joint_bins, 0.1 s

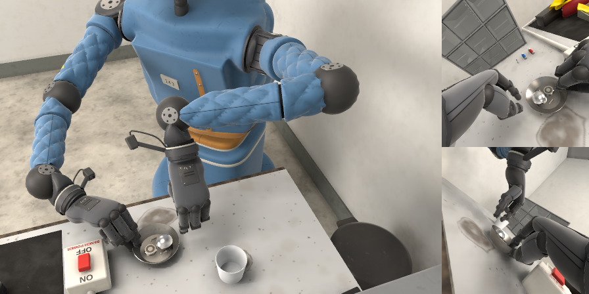R joints 93 -3 -65 44 127 -47 -79, 713 175 26, 11 64 -76, -3 76 65, 0, tips 16 39 123, 24 52 125, 6 44 69, -13 41 61. L joints -42 137 68 114 -110 94 -61, 638 257 56, 6 -2 -100, -66 -75 -2, 0, tips 17 -35 124, 25 -59 125, 6 -44 75, -13 -40 67. Torso joints 80. Camera 1032 535 705, -66 -33 -68, -45 89 0

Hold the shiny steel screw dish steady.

127 132 125 138 125 136 135 0 128 128 128 128 128 128 128 128 127 128 128 127 128 128 128 128 128 128 128 0 128 128 128 128 128 128 128 128 128 128 128 128 128
